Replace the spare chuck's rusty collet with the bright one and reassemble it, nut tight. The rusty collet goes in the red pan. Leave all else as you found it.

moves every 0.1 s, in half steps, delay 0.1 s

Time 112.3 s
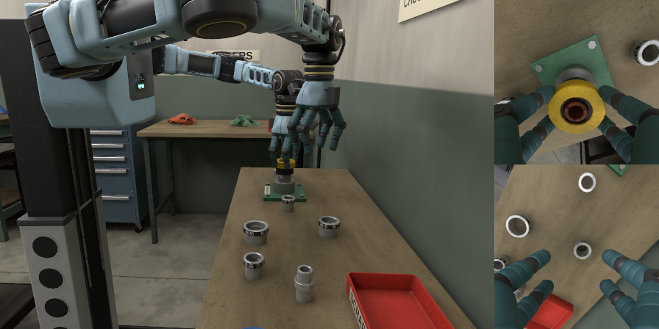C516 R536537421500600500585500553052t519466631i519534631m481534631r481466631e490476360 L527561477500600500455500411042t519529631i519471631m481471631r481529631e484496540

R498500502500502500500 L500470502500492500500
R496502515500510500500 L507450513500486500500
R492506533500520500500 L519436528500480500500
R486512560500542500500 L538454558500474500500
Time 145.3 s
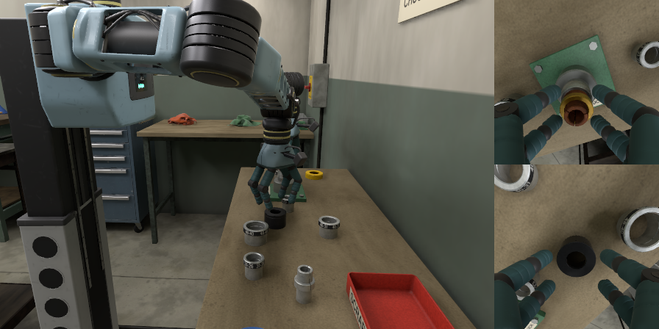C516 R516570427500600500416500445048t519468631i519532631m481532631r481468631e491490359 L527562477500600500456500410031t519523631i519476631m481476631r481524631e484497540

hold
R498500502
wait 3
Rt500505500i500495500m500490501r500510501 L498498500500502500500t500494500i500505500m500505500r500495500
hold
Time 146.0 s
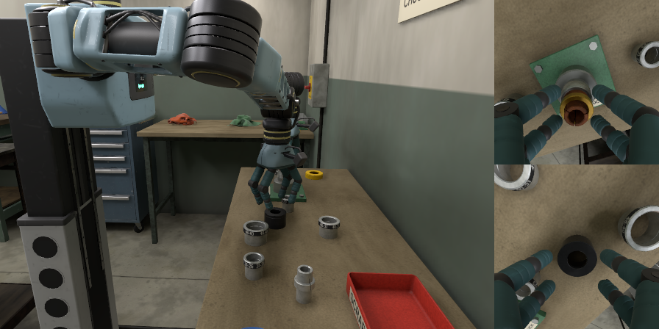C516 R516570427500600500416500445048t519468631i519532631m481532631r481468631e491491359 L527562477500600500456500410031t519523631i519476631m481476631r481524631e484497540

Rt500505500i500495500m500495500r500505500 Lt500494500i500505500m500505500r500495500
Rt500505500i500494500m500496500r500504500 Lt500494500i500505500m500505500r500495500
Rt500503500i500497500m500499500 Lt500494500i500505500m500505500r500495500
Rt500504499i500494498m500493498r500508498 Lt500494500i500505500m500505500r500495500
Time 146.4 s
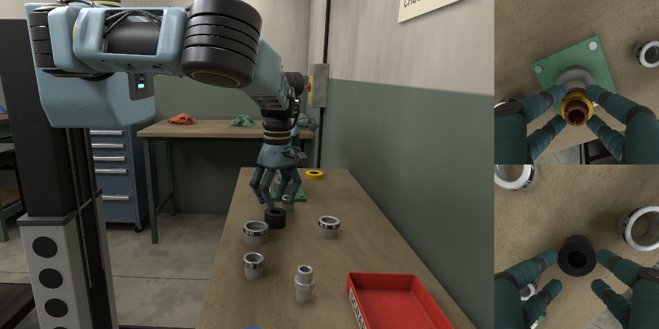C516 R516570428500600500416500445036t519474631i519526631m481524631r481476631e491491359 L527562477500600500455500411018t519516631i519482631m481482631r481518631e484497540

Rt500501500i500499500m500499500r500501500 Lt499500500i500505500m500500499r500501500
Rt500505499i500493498m500493498r500506498 L496498500500498500500t499495498i500506498m500506498r500495498
Rt500500501i500501500m500501500r500498500 L496490500500494500500t499491496i500511495m500513495r500488495
R498496500t500501500i500500501m500502500 L496476500500490500500t500491496
